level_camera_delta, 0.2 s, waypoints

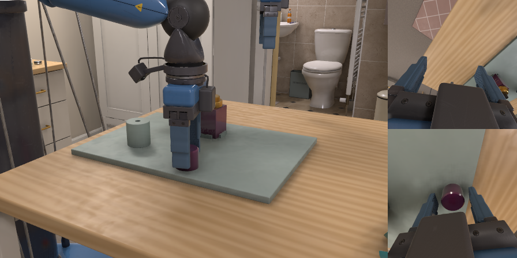R -14 252 619, 0 100 0, -24 0 -97, 61. L 180 108 993, 0 100 0, -7 0 -100, 94. Camera 1089, 0 32 95, 100 1 0

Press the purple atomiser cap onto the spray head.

R500500500500500500500 L500500500
